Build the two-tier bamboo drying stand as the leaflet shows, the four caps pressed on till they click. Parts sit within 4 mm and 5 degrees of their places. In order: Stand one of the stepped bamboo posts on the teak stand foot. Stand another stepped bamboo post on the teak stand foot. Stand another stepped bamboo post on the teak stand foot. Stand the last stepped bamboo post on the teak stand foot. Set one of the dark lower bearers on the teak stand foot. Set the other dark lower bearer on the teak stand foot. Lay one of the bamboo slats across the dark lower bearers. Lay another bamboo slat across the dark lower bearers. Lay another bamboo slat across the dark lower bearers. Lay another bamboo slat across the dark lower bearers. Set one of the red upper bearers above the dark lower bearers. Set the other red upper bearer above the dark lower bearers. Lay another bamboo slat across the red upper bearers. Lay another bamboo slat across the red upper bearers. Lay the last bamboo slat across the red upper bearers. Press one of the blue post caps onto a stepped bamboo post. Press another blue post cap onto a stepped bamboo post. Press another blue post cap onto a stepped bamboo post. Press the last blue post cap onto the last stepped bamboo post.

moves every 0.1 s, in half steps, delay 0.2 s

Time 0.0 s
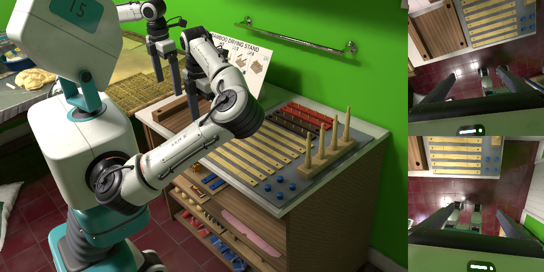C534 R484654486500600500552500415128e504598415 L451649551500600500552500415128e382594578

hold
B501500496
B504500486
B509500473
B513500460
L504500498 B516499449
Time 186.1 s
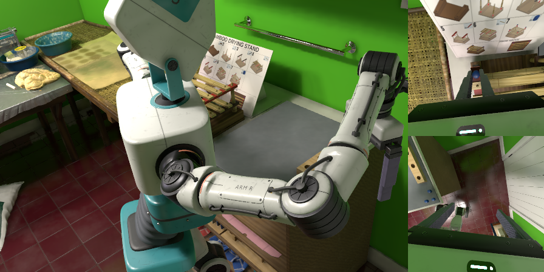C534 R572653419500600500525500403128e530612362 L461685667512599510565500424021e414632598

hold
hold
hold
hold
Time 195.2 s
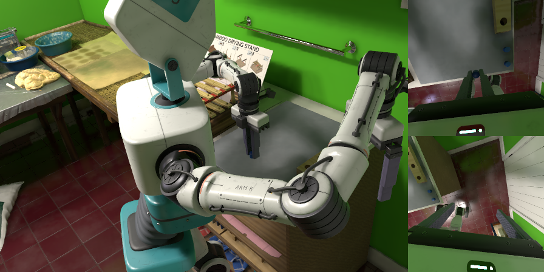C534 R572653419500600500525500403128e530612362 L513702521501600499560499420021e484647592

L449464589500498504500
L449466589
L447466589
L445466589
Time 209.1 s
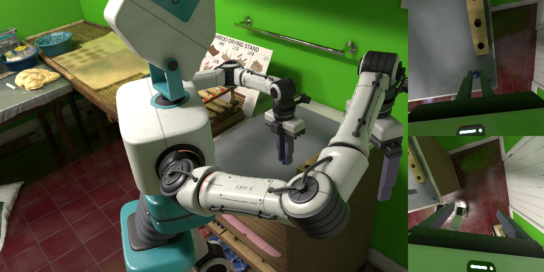C534 R572653419500600500525500403128e530612362 L540706514501600500560499420021e501652577

L466470599502498502500
L466470599502498502500
L468470599
L466470599500498502500
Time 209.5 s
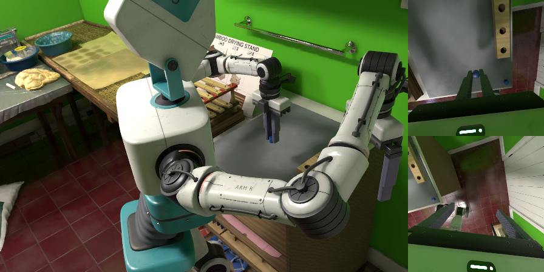C534 R572653419500600500525500403128e530612362 L532699536500600499561499421021e485648592

L466470599
L466470599502498500500
L468470599
L468470599502498500500
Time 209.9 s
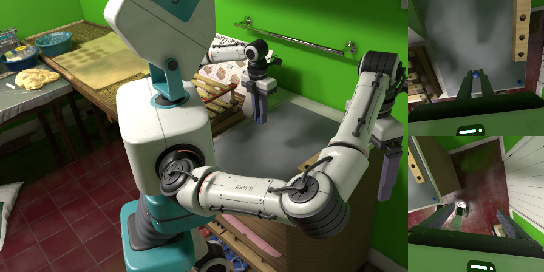C534 R572653419500600500525500403128e530612362 L525692558500600499562499422021e466644601

L466470601
L466472601502498500500
L466472599500496500500
L466472599
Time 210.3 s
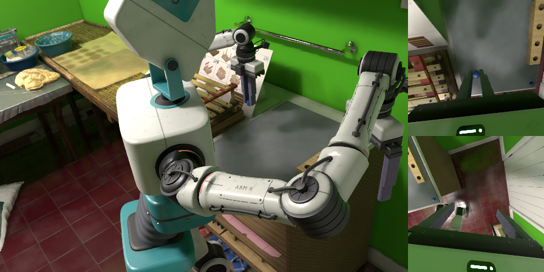C534 R572653419500600500525500403128e530612362 L518685580500600499563499422021e450640604

L466476601502498502500
L466480599
L467488593502498500500
L470496583
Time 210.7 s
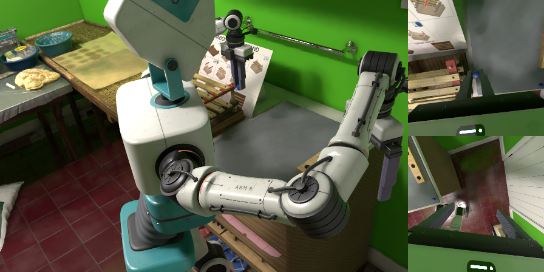C534 R572653419500600500525500403128e530612362 L510680602500600499564499423021e440638604

L478502560
L488504535
L494502516
hold
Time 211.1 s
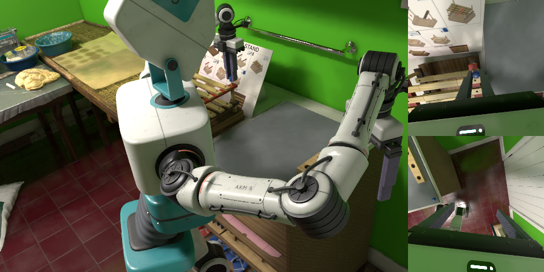C534 R572653419500600500525500403128e530612362 L505680615500600499565499424021e435637604

hold
hold
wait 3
L500512500500498500500
L498522500
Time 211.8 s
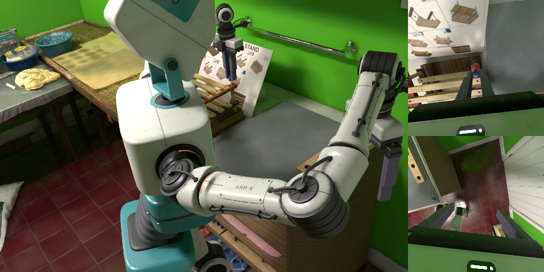C534 R572653419500600500525500403128e530612362 L505680616500600500565500424021e435637604

L498526500
L500524500
L500516500
hold
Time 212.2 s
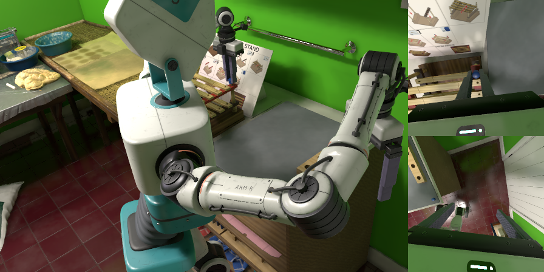C534 R572653419500600500525500403128e530612362 L505684616500600500565500424021e433637603

hold
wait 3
L500506500
L500512500
L500516500
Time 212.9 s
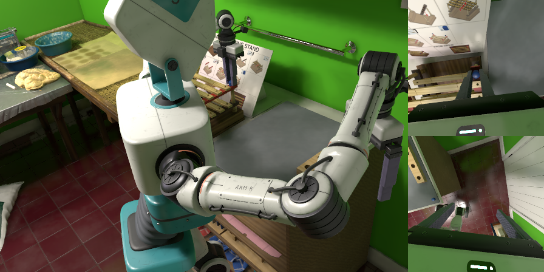C534 R572653419500600500525500403128e530612362 L505685616500600500565500424021e433637603

L500520500
L500522502
L498518502
L498510500500500502500
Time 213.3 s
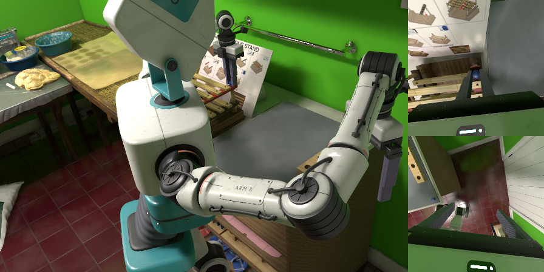C534 R572654419500600500525500403128e530612362 L505686616501600500565500424022e433637603

L498502500
L500496500
L500488500
L500484500
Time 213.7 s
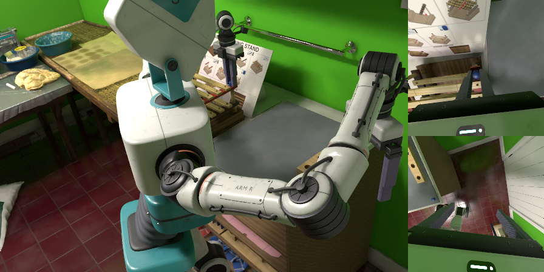C534 R572654419500600500524500403128e530613362 L505686616500600500565500424021e433638603

L500488500
L500494500
hold
hold
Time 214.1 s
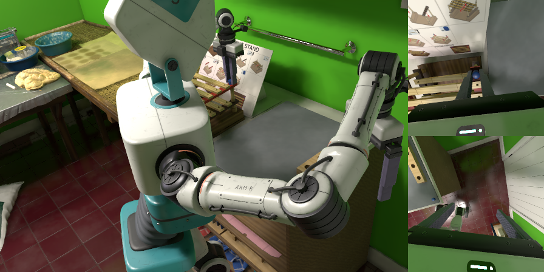C534 R572653419500600500525500403128e530612362 L505684616500600500565500424021e433637603

hold
hold
L500498500
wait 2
L500508500
L500518500
L500514500
L500504500500500500512
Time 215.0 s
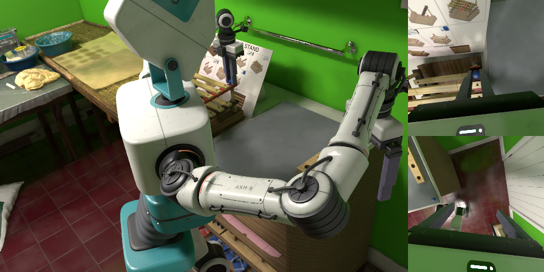C534 R572653419500600500525500403128e530612362 L505686616500600500565500424021e433637603

hold
hold
hold
hold
hold
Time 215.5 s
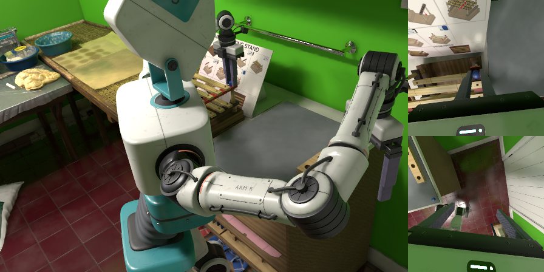C534 R572653419500600500525500403128e530612362 L505686616500600500565500424033e433638603

hold
hold
L500488500
L500474500
L501462494
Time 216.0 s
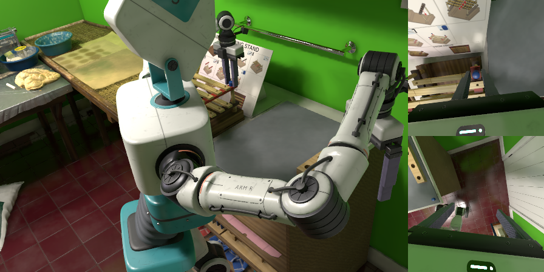C534 R572653419500600500524500403128e530612362 L505686616500600500565500424033e433637603

L504460484
L510472463
L514490441500502500500
L518508421
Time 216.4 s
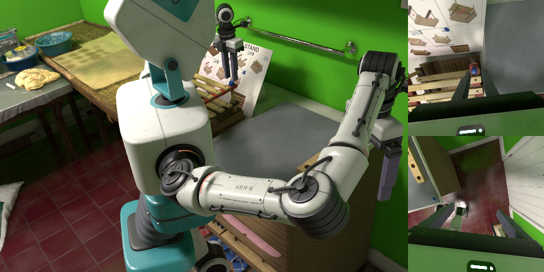C534 R572653419500600500525500403128e530612362 L506678612500600500566500424033e436637604

Re500500500 L521520408500502500505e514498501
L522528402
L522530400498502500500
L522534400
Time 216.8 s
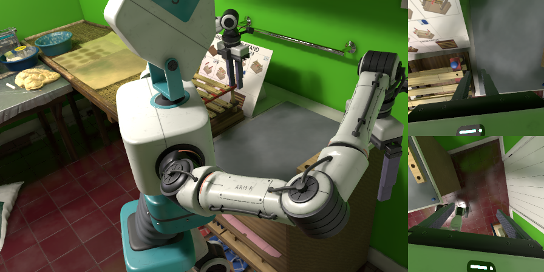C534 R572653419500600500525500403128e530612362 L510681593500600501564501423033e440638604

L522534402
L524534402498502500500
L524534402
L522534402498502500500
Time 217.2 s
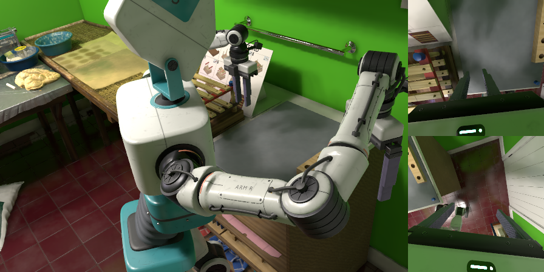C534 R572653419500600500525500403128e530612362 L515689571500600501563501423038e450641604

L522534402
L522534402498502500500e576518479
L522534402e581518472
L524534402e584522464
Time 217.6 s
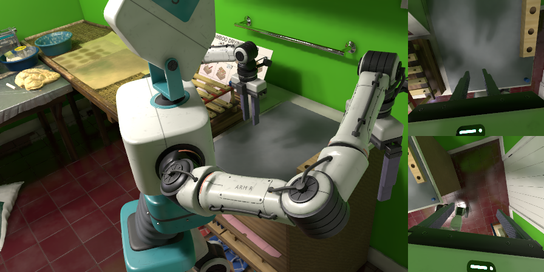C534 R572653419500600500525500403128e530612362 L520697549500600500563500422038e467646600

L522534402498502500500
L522532404
L522534404500502498500
L524534404500502498500
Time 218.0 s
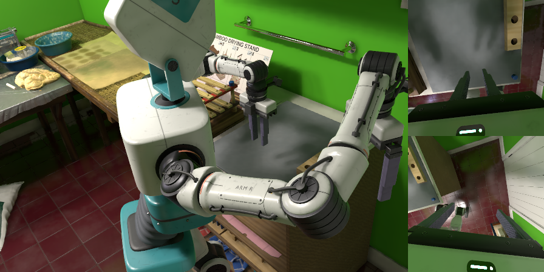C534 R572653419500600500525500403128e530613363 L524704527499600500562500421038e486651590

L524534402498504500500
L522534402
L522534404
L521532412498502498500
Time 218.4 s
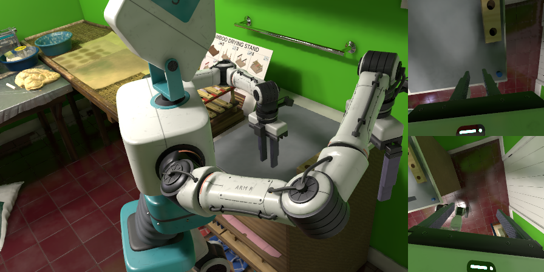C534 R572653419500600500525500403128e530613363 L529712506499600500560501420038e502657574

L518528423
L511522447e522506456
L507514467
hold
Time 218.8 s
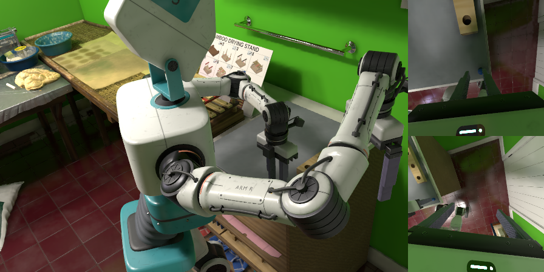C534 R572653419500600500525500403128e530613363 L533718489499600500560501420038e510660560

L502500496
L500500500
L500500500
hold
hold
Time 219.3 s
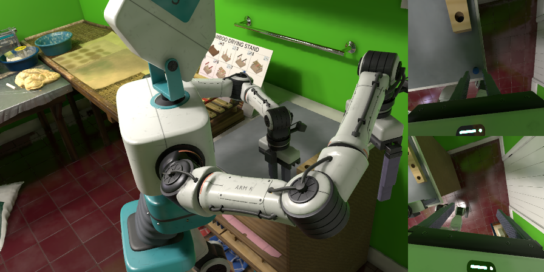C534 R572653419500600500525500403128e530613363 L534719487500600500560500420038e511660559

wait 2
L500516500
L500530500
L500536500502502500500
L502532500
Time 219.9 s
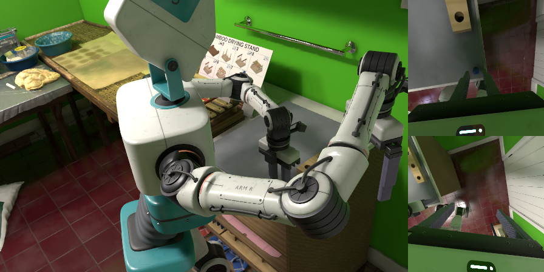C534 R572653419500600500525500403128e530613363 L534721487500600500560500420038e510662559

L500520498500500500500
hold
hold
L500500502500500500462
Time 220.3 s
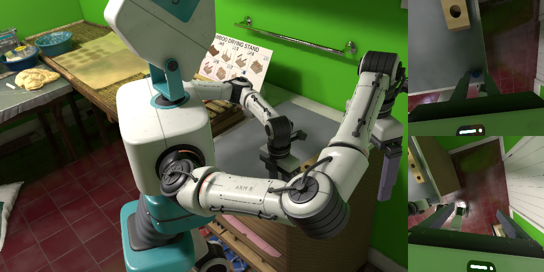C534 R572653419500600500524500403128e530613363 L534727487500600500559500419038e510664558

hold
L500500500
hold
hold
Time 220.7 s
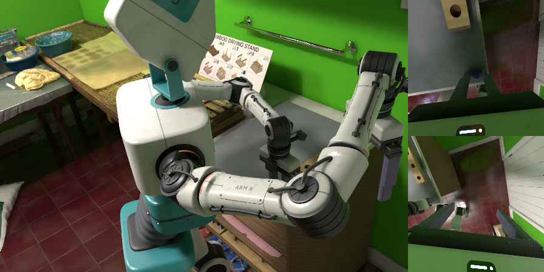C534 R572653419500600500525500403128e530613363 L534727487500600500559500419024e510664558

hold
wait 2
L500486500
L500470500
L498450504
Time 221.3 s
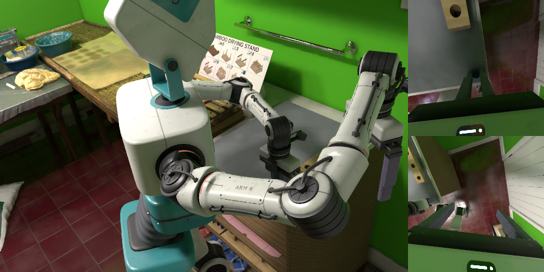C534 R572653419500600500525500403128e530613363 L534725487500600500559500419021e510664558

L493436511
L481434532e495462534
L466440555500498502500e482444561
L454448576e464448579
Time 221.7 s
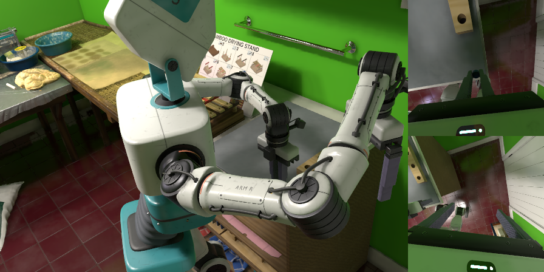C534 R572653419500600500525500403128e530612362 L532713490500600500559500419021e510657562

L447456585500498502500
L445460589e438462582
L443462591502498502500e428454581
L443464591e416462578
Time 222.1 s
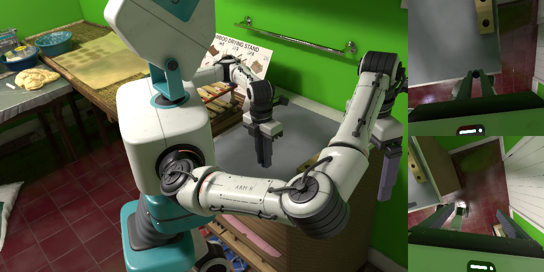C534 R572654419500600500525500403128e530613362 L521702508501600499560499420021e499647580

L443464591500498504500
L443466593500496504500
L445466593
L443466591502498502500
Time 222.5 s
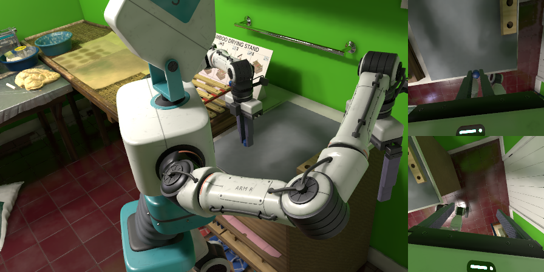C534 R572653419500600500525500403128e530613363 L509694528500600499562499421021e478641596

L443466591
L441466591502498502500
L437468590
L433470588500498502500
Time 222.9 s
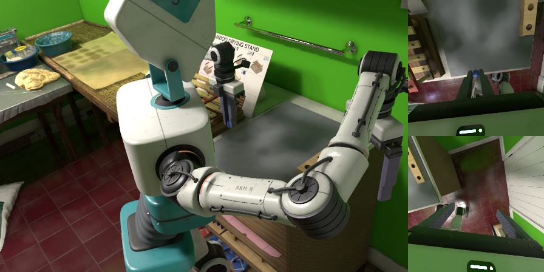C534 R572653419500600500525500403128e530613363 L496686548500600499563499422021e449638604

L429474585
L424478581502498500500
L422482579
L425490571502498500500e380484436
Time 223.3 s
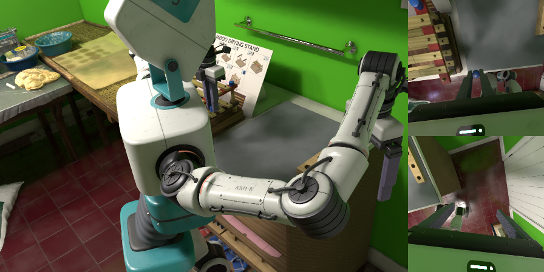C534 R572653419500600500525500403128e530613363 L481681566500600499564499423021e416635599

L433496564e394470431
L451500547502498502500e429464445
L471504529e458466462
L488502515
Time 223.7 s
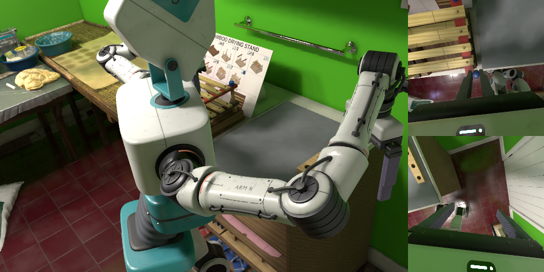C534 R572653419500600500525500403128e530612362 L466679580500600499565499424021e394630585

L495500506502500500500
hold
hold
hold
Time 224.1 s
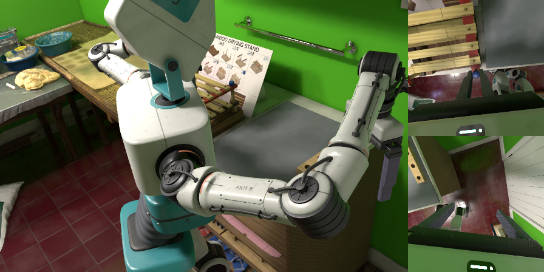C534 R572653419500600500524500403128e530613362 L465680582500600500565500424021e391628583

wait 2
L500512500
L500524498
L500528500
L500524500
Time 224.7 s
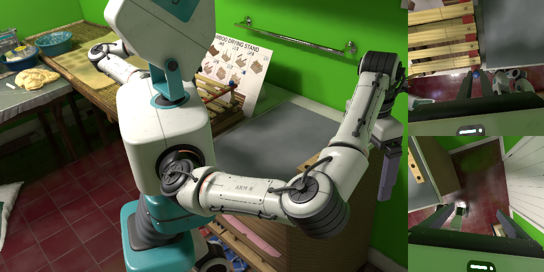C534 R572653419500600500525500403128e530613363 L465682582500600500565500424021e391628582

L500514500
hold
hold
hold
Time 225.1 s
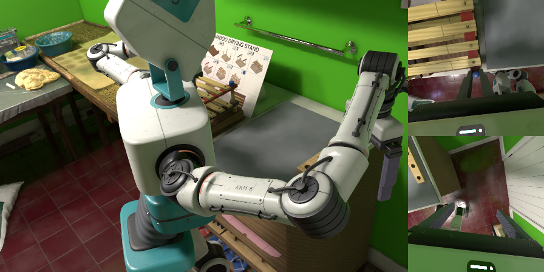C534 R572653419500600500525500403128e530613363 L465685582500600500565500424021e390627582

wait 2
L500506500
L500512500
L500518500
L500522500
L498520500498500500500
L498512500
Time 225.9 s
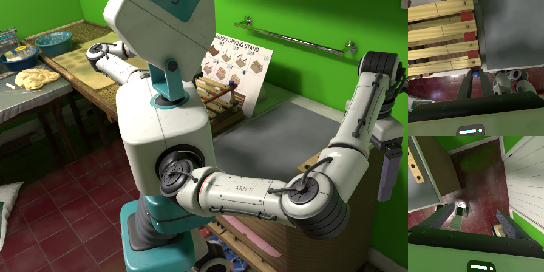C534 R572654419500600500525500403128e530613362 L465686582500600500565500424022e390627581

L498504500
L500496500
L500490500
L500484500
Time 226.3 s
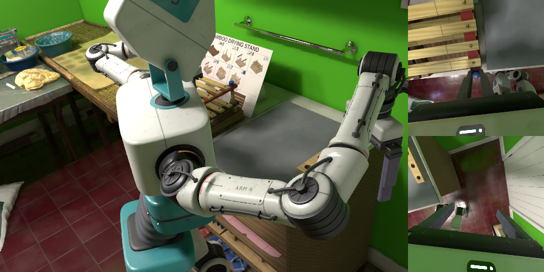C534 R572654419500600500524500403128e530613362 L465687582500600500565500424021e390627581

L500486500
L500488498
hold
hold
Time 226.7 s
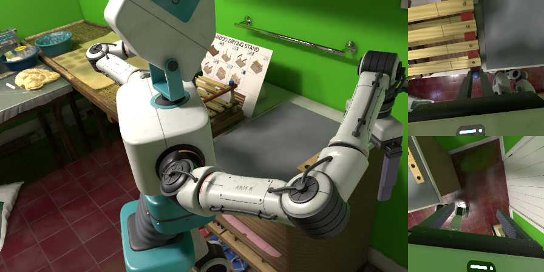C534 R572653419500600500524500403128e530613363 L465684582500600499565500424021e390627581

hold
hold
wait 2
L500510500e498504500
L500520500e498506500
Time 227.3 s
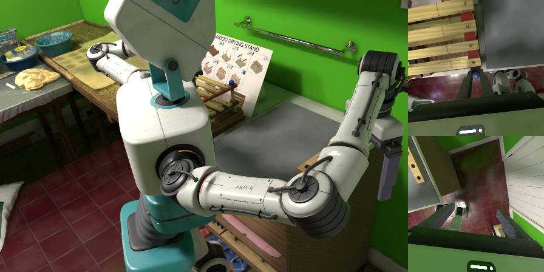C534 R572653419500600500525500403128e530613363 L465684582500600500565500424021e390627581

L500514498
L500504500500500500512
hold
hold
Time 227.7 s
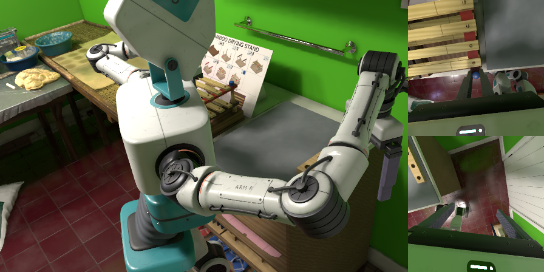C534 R572653419500600500525500403128e530612362 L465687582500600500565500424021e390628581

hold
hold
hold
hold
hold
